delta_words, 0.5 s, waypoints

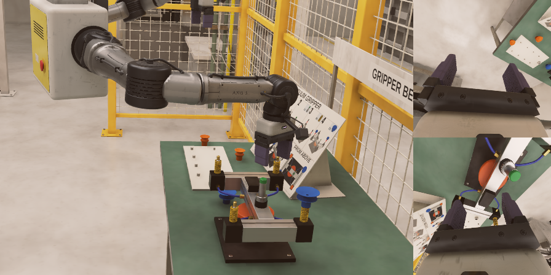R 201 510 1290, 1 100 -1, -75 0 -66, 72. L -1 312 2215, 0 100 0, 45 0 -89, 94. Camera 740, 2 34 94, 100 -6 0

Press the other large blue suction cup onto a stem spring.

R left 78 down 36 away 164 cw 28 tipleft 1 L right 0
